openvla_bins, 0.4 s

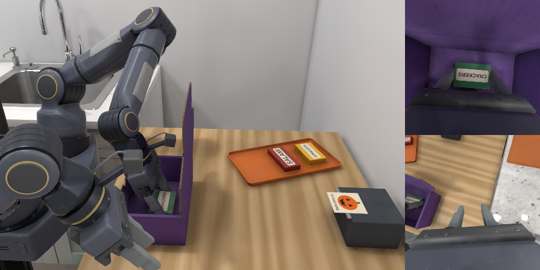R -82 174 543, 52 65 55, 30 46 -83, 40. L -96 160 886, 38 82 43, -4 48 -87, 83. Base. Camera 596, 0 -88 -48

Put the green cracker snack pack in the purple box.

128 128 128 128 128 128 93 129 131 130 128 128 128 188 128 128 128
